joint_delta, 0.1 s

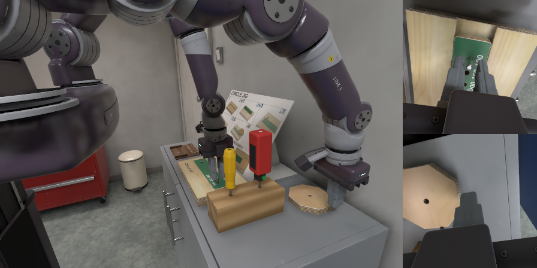R joints 0 80 9 49 6 34 -3, 614 -172 853, 14 6 -99, -2 -100 -6, 0. L joints -21 41 52 73 0 14 -68, 400 56 861, 1 0 -100, -100 0 -1, 18. Torso joints 837. Base. Camera 192 -465 1183, 29 90 -32, 94 -32 -7

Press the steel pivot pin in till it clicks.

L499489498507500506501500 B500500500
